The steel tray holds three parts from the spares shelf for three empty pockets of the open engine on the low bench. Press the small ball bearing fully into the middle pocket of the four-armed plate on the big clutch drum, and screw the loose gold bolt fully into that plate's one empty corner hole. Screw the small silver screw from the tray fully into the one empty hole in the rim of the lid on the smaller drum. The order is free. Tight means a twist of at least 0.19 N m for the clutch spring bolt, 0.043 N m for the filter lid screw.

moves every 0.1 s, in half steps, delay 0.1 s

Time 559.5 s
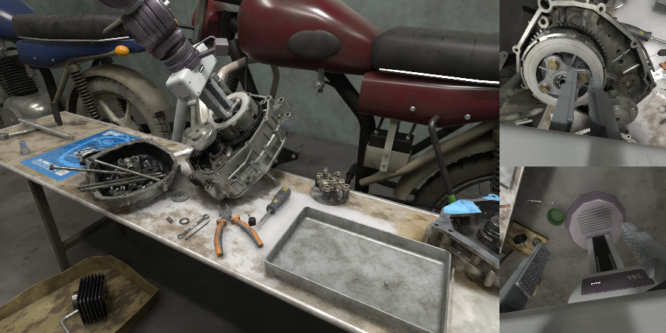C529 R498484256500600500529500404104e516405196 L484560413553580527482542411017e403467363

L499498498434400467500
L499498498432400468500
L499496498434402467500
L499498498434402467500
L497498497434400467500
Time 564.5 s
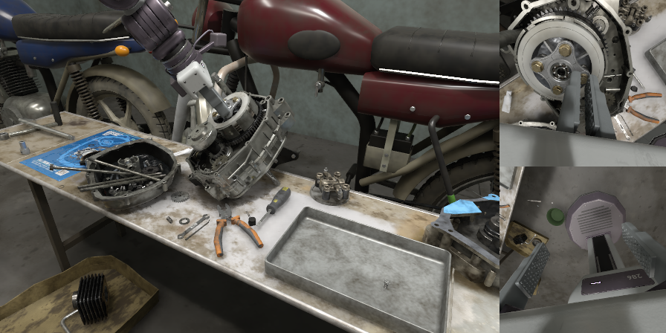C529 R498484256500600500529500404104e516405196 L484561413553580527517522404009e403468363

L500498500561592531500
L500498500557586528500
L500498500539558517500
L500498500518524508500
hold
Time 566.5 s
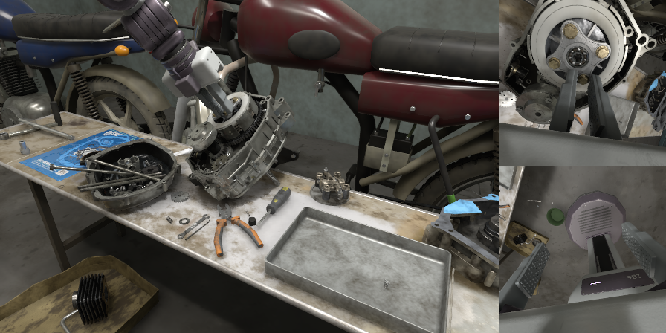C529 R498484256500600500529500404104e516405196 L484561413554580527584453472017e403468363

L499496498432402468500e496512501
L499498498435402469500
L499498498435402469500
L499498496432400468500
L497498499434400467500
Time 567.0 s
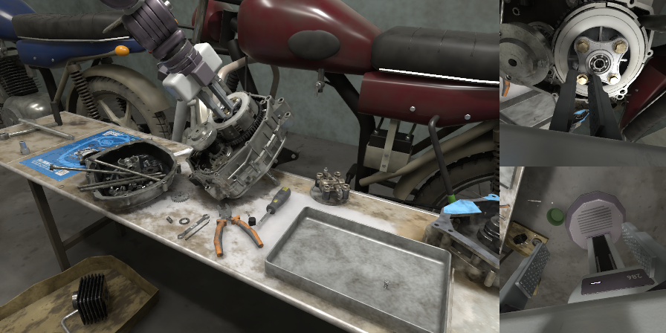C529 R498484256500600500529500404104e516405196 L484561413554580527551444566017e402469363

L499496498434400467500
L499498498434402467500
L499498498434402467500
L497498499434402467500
L499496498432400468500
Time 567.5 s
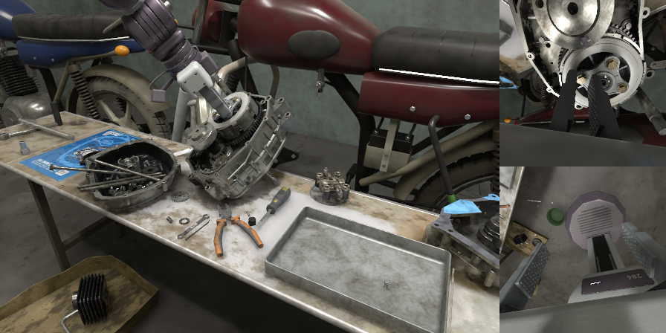C529 R498484256500600500529500404104e516405196 L484561413554580527467490594017e402470363

L499496498432400466500
L499496498437404468500
L497498499445418474500
L499498498458438479483
L499498498476466488500
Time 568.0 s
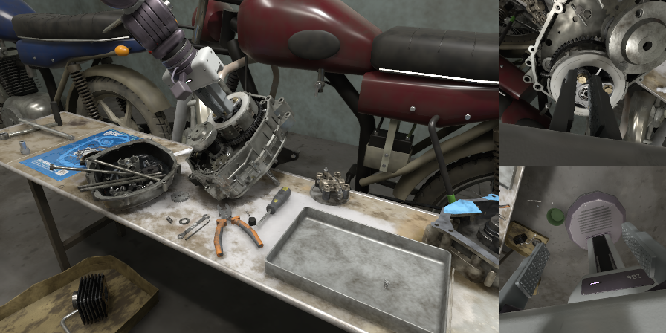C529 R498484256500600500529500404104e516405196 L484561414553580527417543536016e401470363

L501498497494490496500
L499498498513518506500
L499498498528540513500
L499498498545568522500
L499498498558586529500
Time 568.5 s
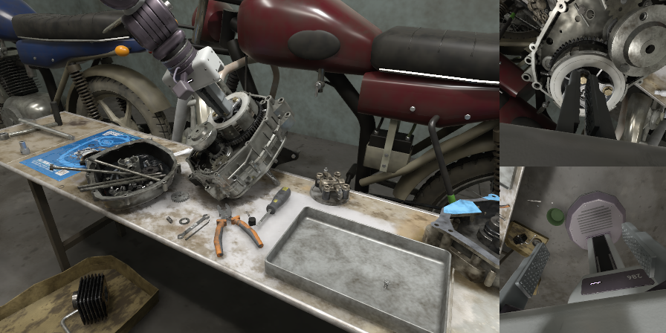C529 R498484256500600500529500404104e516405196 L484561413554580527419539544009e402470363

L499498498566596533500
L497498499568600532500
L497498499565598531500
L497500499566598533500
L498500501568600532500
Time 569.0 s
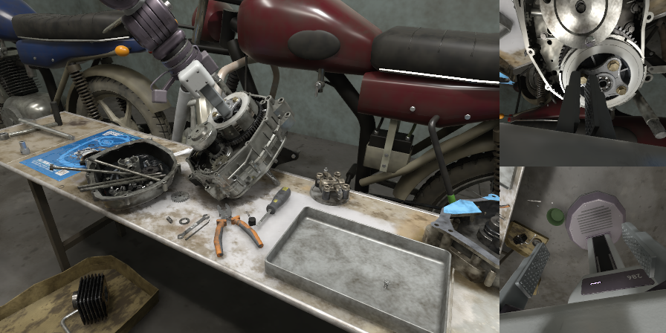C529 R498484256500600500529500404104e516405196 L484561413554580527478483596009e402469363

L498498501568600532500
Re500498504 L498498501568598532500e500506500
L498498501568598534500
L498498501568600532500
L498498501568598532500
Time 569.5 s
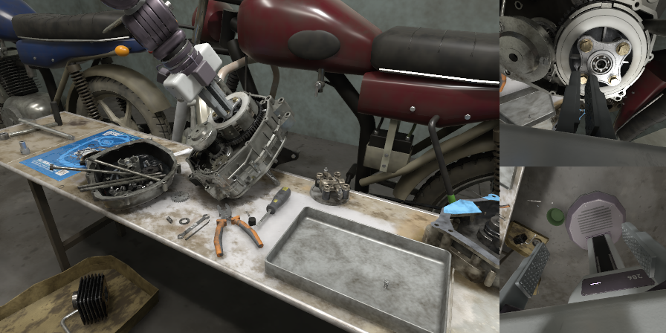C529 R498484256500600500529500404104e516405196 L484561413553580527560442555009e402469363

L498498501568598532500
L499498503568598532500
L499498503568600532500
L499498503568598532500
L499498503568600532500
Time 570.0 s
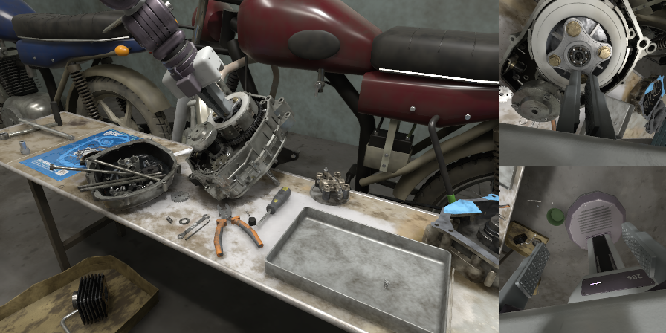C529 R498484256500600500529500404104e516405196 L484561413553580527582459459009e403469363

L499498503568598532500
L501498502568598532500
L500498500568598532500
L500498500565598531500
L500498500566600533500
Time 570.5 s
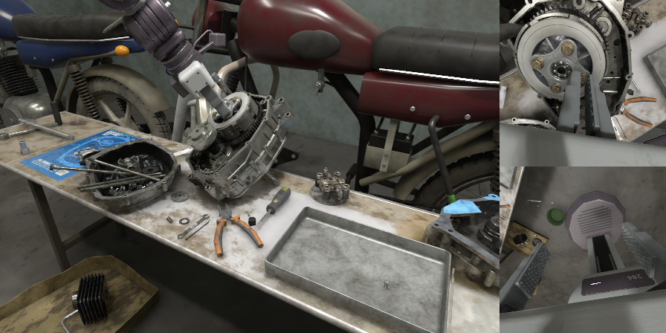C529 R498484256500600500529500404104e516405196 L484561413553580527522518404009e403468363

L500498500566600533500
L500498500563594530500
L500498500542562521500
Le498508501
L500498500504506500500
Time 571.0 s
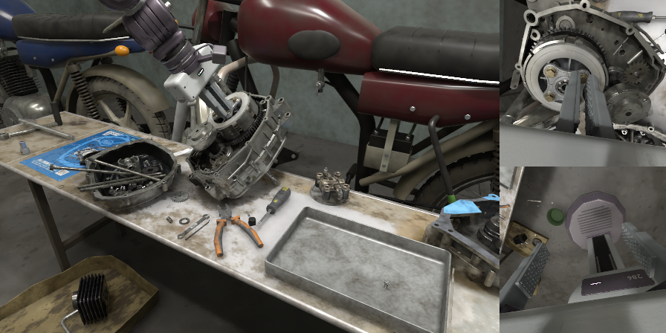C529 R498484256500600500529500404104e516405196 L484561413553580527453555431009e404467363

hold
L500498500500500500500
hold
hold
hold
L499496498500498500510
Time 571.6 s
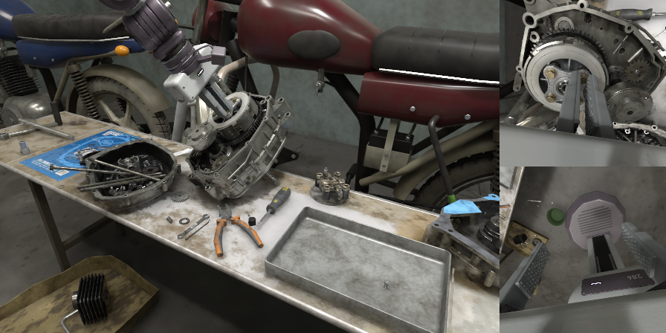C529 R498484256500600500529500404104e516405196 L484561413553580527452555432009e403468363

L499496498495492498508
L499496498474462486500
L499496498452428475500
L499496496437406470500
L499498496434400467500
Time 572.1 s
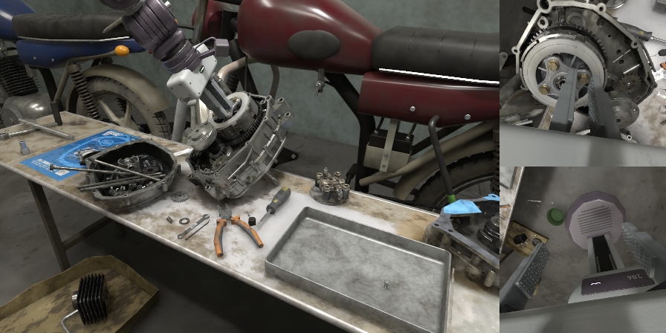C529 R498484256500600500529500404104e516405196 L484561414554580527482542411017e403468363

L499498496434400467500
L499498498434402467500
L499496498434402467500
L499498498432400468500
L499498498432400468500
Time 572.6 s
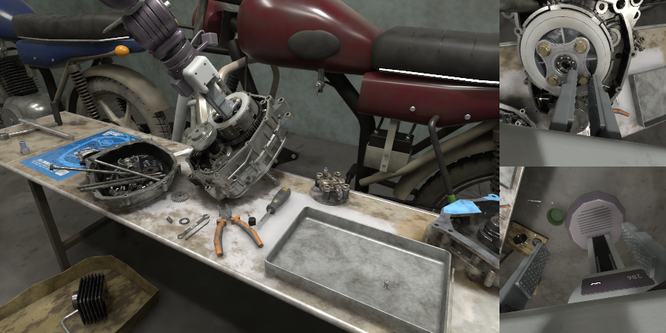C529 R498484256500600500529500404104e516405196 L484561413554580527562484423017e403468363

L499498498434400467500
L499498498434402467500
L499496498434400467500
L497496499434400467500
L499498498434402467500
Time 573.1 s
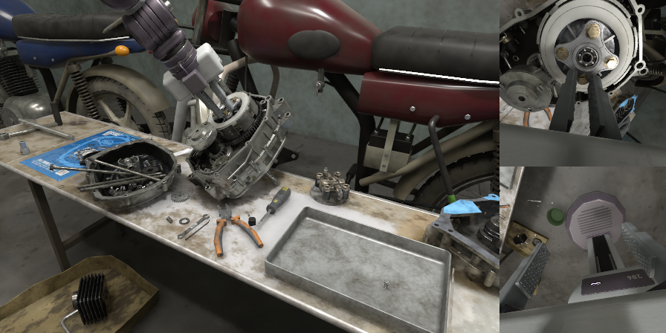C529 R498484256500600500529500404104e516405196 L484561414553580527581442512017e402469363

L499498498434402467500
L499498498434402467500
L499498498432400468500
L499496498432400468500
L499496498434402467500
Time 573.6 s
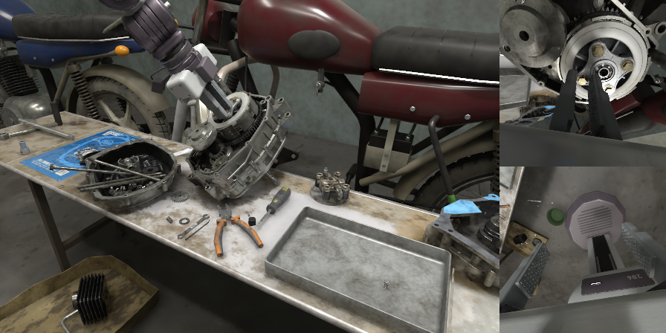C529 R498484256500600500529500404104e516405196 L484561414554580527518458589017e402469363

L499498498434400467500
L497498499434400467500
L499496498434400467500
Re500498504 L499496498434402467500e497510499
L499498498435404469500
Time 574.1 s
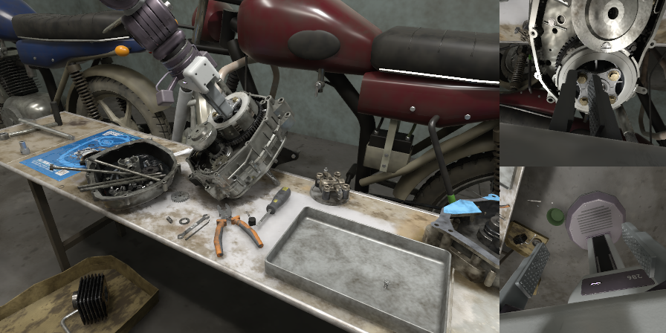C529 R498484256500600500529500404104e516405196 L484561414553580528438515577017e402469363

L499498498444420472500
L497500497458438479483
L499498498477464490500
L501498497494490496500
L499498498513518506500
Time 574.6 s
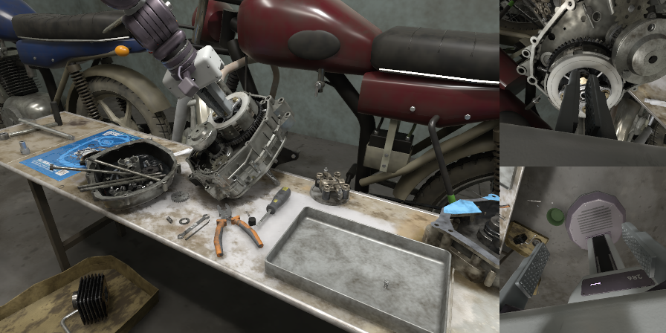C529 R498484256500600500529500404104e516405196 L484561413553580527416548524010e402471363

L499498498528542513500
L499498498545566524500
L499498498557586528500
L497498499565596531500
L497498499566598533500
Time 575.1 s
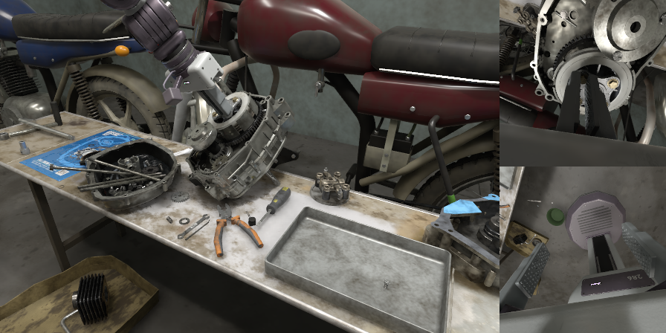C529 R498484256500600500529500404104e516405196 L485561413554580527434519573009e402470363

L497498499568600532500
L497498499566598533500
L498498501568598532500
L498498501568598532500
L498498501568600532500
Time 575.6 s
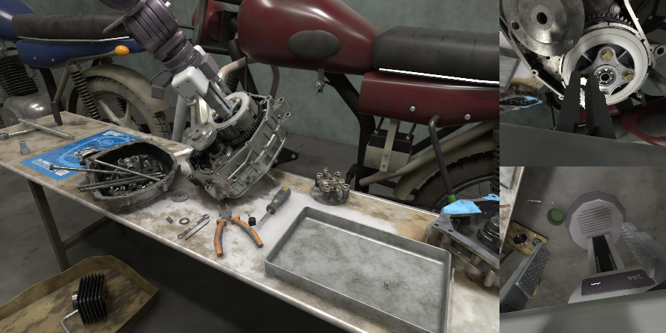C529 R498484256500600500529500404104e516405196 L485561413554580527513460591009e402470363

L498498501566598533500
L498498501568598532500
L498498501568598532500
L498498501568598532500
L498498501568598532500
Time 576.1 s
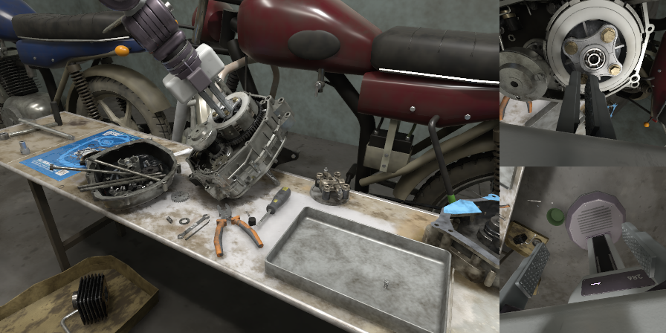C529 R498484256500600500529500404104e516405196 L485561413554580527579441519009e403469363

L498498501568598532500
L498498501568598532500e501506502
L498498501568600532500
L498498501566598533500
L498498501566598533500
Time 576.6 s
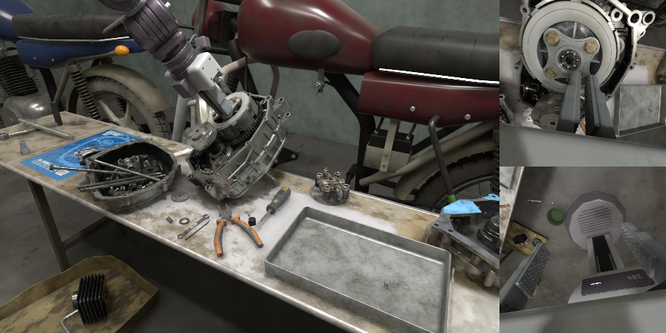C529 R498484256500600500529500404104e516405196 L484561413554580527566480428009e403469363

L498498501568598532500
L500498500568600532500
L500498500568598532500
L500498500566598533500
L500498500563592530500
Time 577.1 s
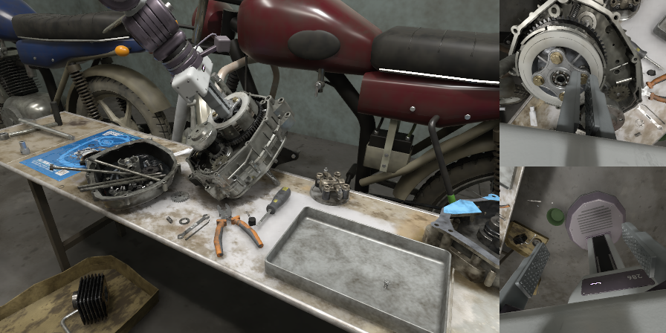C529 R498484256500600500529500404104e516405196 L484561413553580528488539409009e403468363

L500498500542562521500
hold
hold
hold
L497496499500500500510
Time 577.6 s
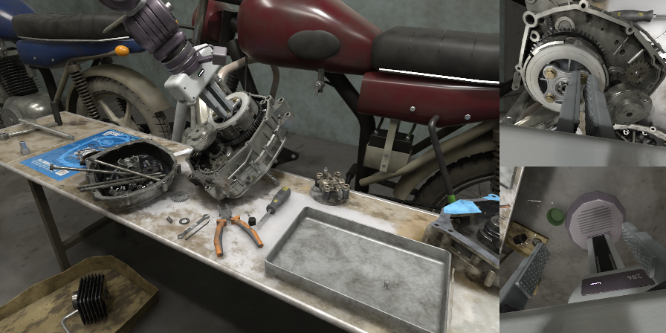C529 R498484256500600500529500404104e516405196 L484561414553580527453555431009e404468363

L497496499495494498508
L499496498474462488500
L501496497452428475500
L500496496437406468500
L499498496434402467500
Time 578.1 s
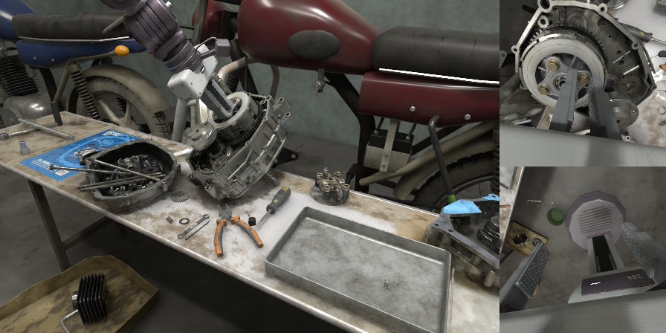C529 R498484256500600500529500404104e516405196 L484561414553580527483542411017e403468363

L499498498432400468500
L497498499434400467500
L499496498434400467500
L499498498434400467500
L499498498432400468500
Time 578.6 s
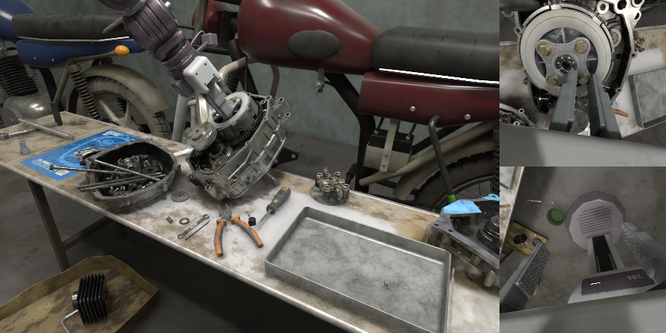C529 R498484256500600500529500404104e516405196 L484561414554580527563483424017e403468363

L499498498434402467500e496510501
L499496498434402467500
L499496498434400467500
L497498499432400468500
L499498498435404469500
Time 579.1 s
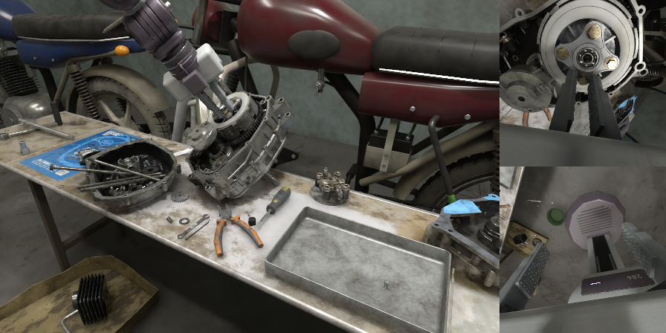C529 R498484256500600500529500404104e516405196 L484561414553580527580442513017e402469363

L499498496445418474500
L499498496460438479483
L499498498476464488500
L500498500492490497500
L500498500511518507500
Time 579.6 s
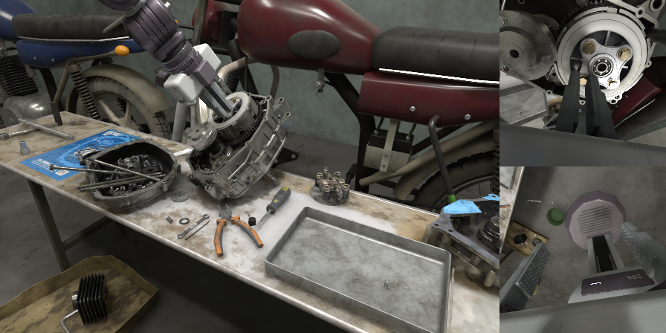C529 R498484256500600500529500404104e516405196 L484561414554580527547445570010e402469363

L500498500528542513500
L500498500546566521500
L499498498557584528500
L499498498565596531500
L499498498565596531500
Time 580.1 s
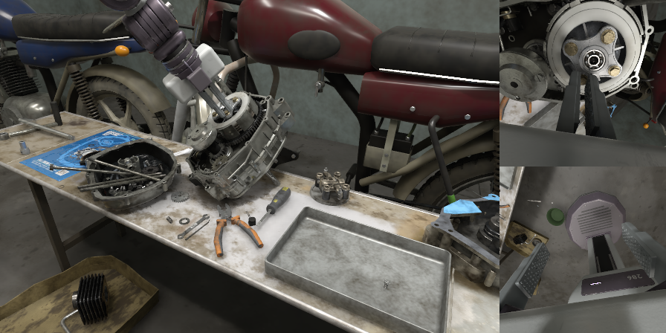C529 R498484256500600500529500404104e516405196 L484561414553580527578441520009e403469363

L499498498565598531500
L499498498563596532500
L499498498566598533500
L499498498566598533500
L499498498565598531500
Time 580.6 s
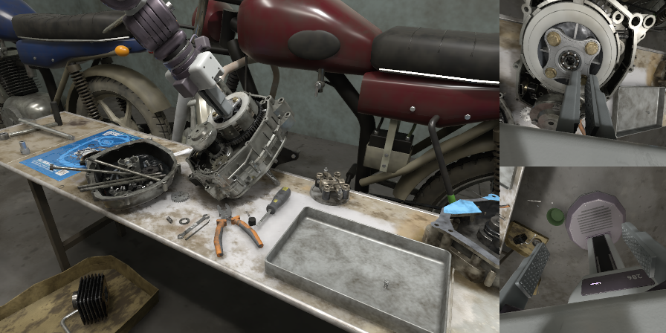C529 R498484256500600500529500404104e516405196 L485561414553580527568478430009e403468363

L497500499565598531500e501506502
L497500499565598531500
L498498501563592532500
L498498501555580526500
L500498500542562521500
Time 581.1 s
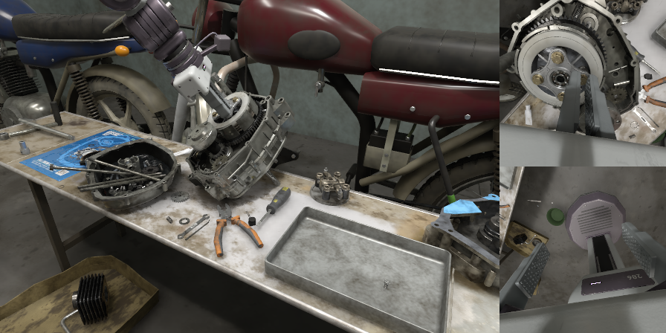C529 R498484256500600500529500404104e516405196 L485561413553580527494536407009e403468363

L500498500529544515500
L501496502523532510500
L503496501518524508500
L503494501515518505500
L505494502510512503500
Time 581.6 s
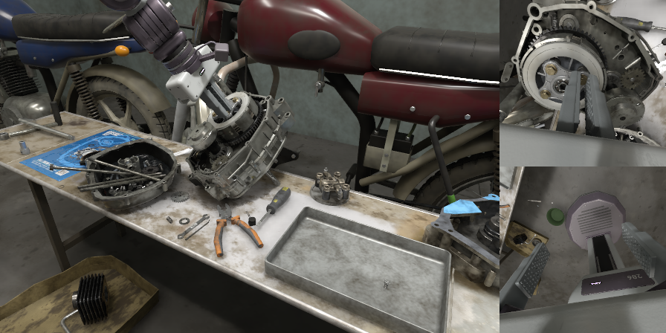C529 R498484256500600500529500404104e516405196 L484561413553580527461551423009e403468363

hold
L505492502
hold
hold
L505492502501500497512
hold
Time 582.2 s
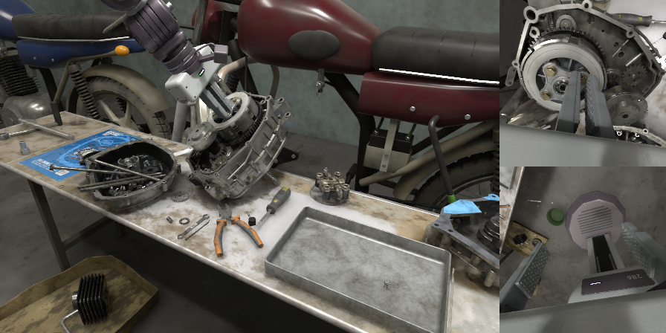C529 R498484256500600500529500404104e516405196 L484561413553581527458552426009e404468363

hold
hold
L493488494
L481470488
L477454468497494499500e467466487
